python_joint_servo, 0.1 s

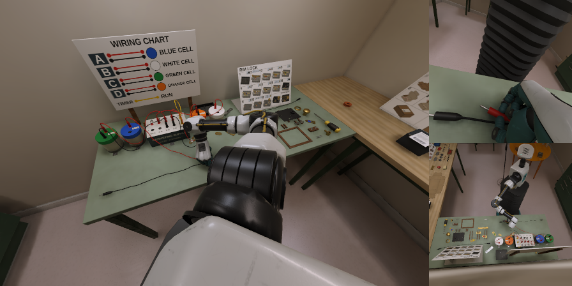R joints -17 65 98 95 -99 -100, 186 -453 3, -26 -10 -96, -37 93 0, 0, tips 18 36 106, 19 56 108, 6 44 70, -10 40 62, -21 40 56. Torso joints 409. Base. Head -68 50. Camera 22 -78 657, 23 -59 -77, -93 -37 1
arm.servo_j([-0.301, 1.128, 1.711, 1.658, -1.734, -1.747])
arm.gripper.move(0.000)
arm.move_thumb(0.018, 0.036, 0.106)
arm.move_index(0.019, 0.056, 0.108)
arm.move_middle(0.006, 0.044, 0.070)
arm.move_ring(-0.010, 0.040, 0.062)
arm.move_little(-0.021, 0.040, 0.056)
torso.move(0.409)
base.move(0.000, 0.000, 0.000)
head.move(-1.189, 0.871)

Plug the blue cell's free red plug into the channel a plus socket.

arm.servo_j([-0.330, 1.194, 1.739, 1.720, -1.696, -1.735])
arm.move_thumb(0.020, 0.052, 0.097)
arm.move_index(0.022, 0.040, 0.098)
arm.move_middle(0.006, 0.044, 0.067)
arm.move_ring(-0.010, 0.040, 0.059)
arm.move_little(-0.020, 0.040, 0.055)
